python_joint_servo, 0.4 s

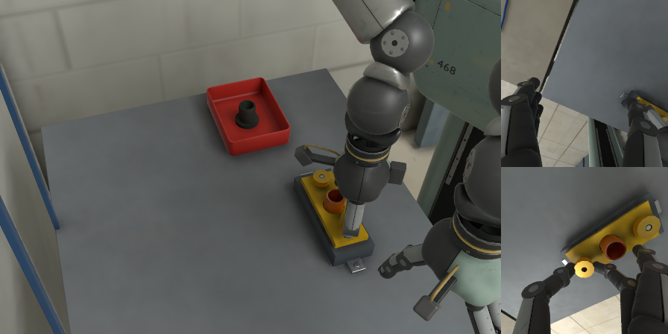R joints 131 10 -113 115 -59 30 -22, 422 -1 69, 1 0 -100, -81 -59 -1, 22, tips 0 -21 144, 23 78 145, 0 19 146, -23 88 140. L joints 144 27 -129 98 -75 44 -119, 523 200 183, 0 0 -100, 0 -100 0, 126, tips 0 76 145, 23 -74 147, 0 -74 147, -23 -74 147. Torso joints 604. Base. Camera 915 284 785, -47 -48 -74, -73 68 2
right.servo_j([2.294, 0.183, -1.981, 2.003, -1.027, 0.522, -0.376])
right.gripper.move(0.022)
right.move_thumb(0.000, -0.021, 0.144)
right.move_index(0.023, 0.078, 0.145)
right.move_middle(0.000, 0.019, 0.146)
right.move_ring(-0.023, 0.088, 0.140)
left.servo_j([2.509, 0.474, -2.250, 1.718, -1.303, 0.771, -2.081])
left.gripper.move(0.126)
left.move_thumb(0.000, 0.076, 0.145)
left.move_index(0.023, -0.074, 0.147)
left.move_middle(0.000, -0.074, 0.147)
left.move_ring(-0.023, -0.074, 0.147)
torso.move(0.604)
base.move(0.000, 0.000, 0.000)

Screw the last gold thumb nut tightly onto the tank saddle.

right.servo_j([2.285, 0.181, -1.985, 2.005, -1.024, 0.511, -0.375])
right.gripper.move(0.007)
right.move_thumb(0.000, 0.000, 0.135)
right.move_middle(0.000, -0.012, 0.131)
right.move_ring(-0.023, 0.089, 0.140)
left.servo_j([2.508, 0.473, -2.250, 1.717, -1.303, 0.771, -2.081])
